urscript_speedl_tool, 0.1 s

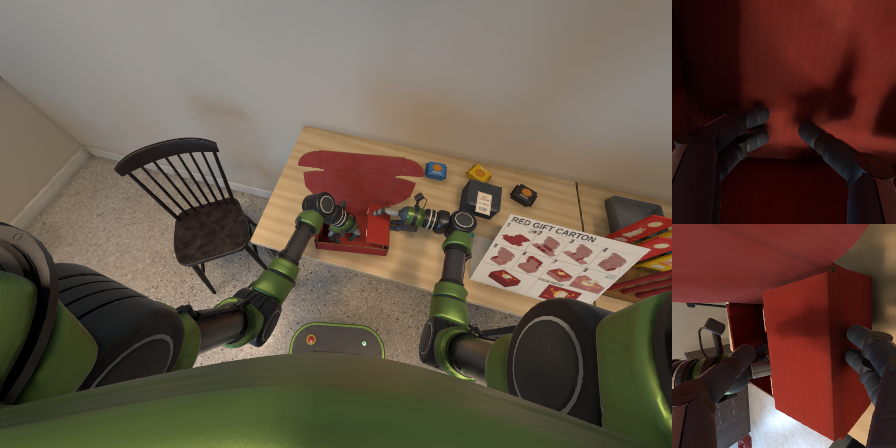R 159 780 413, -67 66 33, 68 73 -8, 82, tips 0 -35 148, 12 63 147, -12 64 147. L 29 880 383, 5 100 0, 99 -5 -9, 26, tips 0 22 145, 12 -21 147, -12 -21 146. Base. Camera 1700, 0 89 45, 100 0 0

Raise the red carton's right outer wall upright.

speedl(in_tool([0.000, 0.000, 0.000, 0.00, 0.00, 0.00]), a=5) # right
rq_move(108) # right
set_thumb([0.000, 0.027, 0.001]) # right
set_index([0.000, 0.000, 0.000]) # right
set_middle([0.000, 0.000, 0.000]) # right
speedl(in_tool([0.000, 0.000, 0.000, 0.00, 0.00, 0.00]), a=5) # left
rq_move(191) # left
set_thumb([0.000, 0.000, 0.000]) # left
set_index([0.000, -0.001, 0.012]) # left
set_middle([0.000, -0.016, 0.010]) # left
set_base([0.000, 0.000, 0.00])
